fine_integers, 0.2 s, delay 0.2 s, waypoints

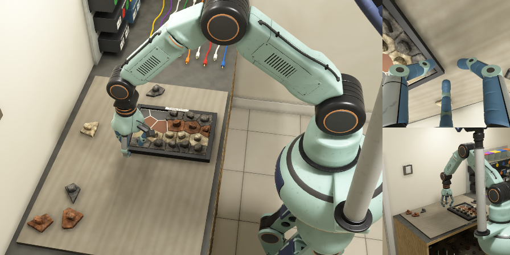R 548 9 84, 1 0 -100, 86 51 1, 44, tips 0 -30 146, 26 15 146, -26 15 146. Base. Camera 222 876 1145, 11 -67 -73, -99 -17 1
54826,915,8393,15493,27292,87,4439,0,-2992,14611,2607,1541,14617,-2629,1521,14633,0,0,0

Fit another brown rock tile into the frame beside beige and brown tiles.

59780,11484,8337,13152,28515,10,4412,0,-3045,14609,2645,1525,14619,-2603,1522,14634,-50,33,-2
